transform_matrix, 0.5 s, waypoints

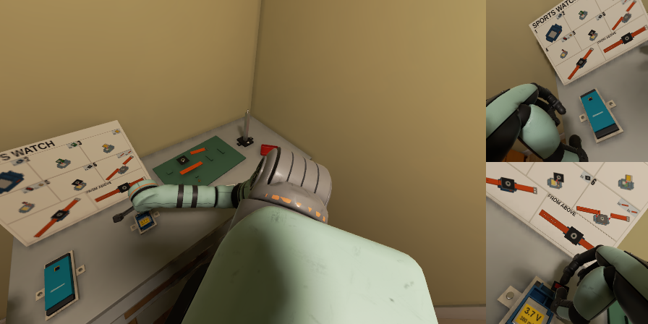R 489 -196 856, 11 21 -97, 88 -48 0, 2, tips 15 27 91, 18 45 93, 6 38 53. L 467 146 973, -7 -23 -97, -96 28 0, 22, tips 13 -15 91, 13 -63 92, 5 -37 62. Base. Head -67 46. Camera 55 -73 1441, 23 -64 -74, -92 -39 6
right matrix: 0.468 0.877 0.110 0.489 0.852 -0.481 0.209 -0.196 0.236 -0.005 -0.972 0.856; gripper: 0.002; thumb: 0.015 0.027 0.091; index: 0.018 0.045 0.093; middle: 0.006 0.038 0.053
left matrix: -0.270 -0.961 -0.065 0.467 -0.931 0.278 -0.235 0.146 0.244 -0.003 -0.970 0.973; gripper: 0.022; thumb: 0.013 -0.015 0.091; index: 0.013 -0.063 0.092; middle: 0.005 -0.037 0.062
base: 0.000 0.000 0.000
head: -1.169 0.804

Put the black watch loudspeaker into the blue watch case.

right matrix: 0.457 0.883 0.107 0.491 0.857 -0.469 0.215 -0.177 0.240 -0.006 -0.971 0.833; gripper: 0.000; thumb: 0.015 0.030 0.090; index: 0.016 0.041 0.091; middle: 0.006 0.037 0.054
left matrix: -0.270 -0.961 -0.066 0.467 -0.931 0.278 -0.235 0.146 0.244 -0.002 -0.970 0.972; gripper: 0.023; thumb: 0.013 -0.015 0.090
head: -1.167 0.804
